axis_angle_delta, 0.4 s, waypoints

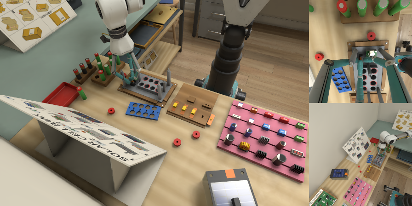R 519 -306 866, 3 8 -100, -83 55 2, 10, tips 0 -13 199, 13 8 201, 5 -4 188. Base. Camera 939 54 1409, -52 -32 -79, -45 89 -7

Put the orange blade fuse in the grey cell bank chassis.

position: -0.1 -0.3 0.9; rotation: -0.21 0.44 0.87 1.9; gripper: 0.8; thumb: 0.0 0.0 0.0; index: 0.0 -0.1 0.0; middle: -0.4 0.3 0.4
base: 0.0 0.0 0.0
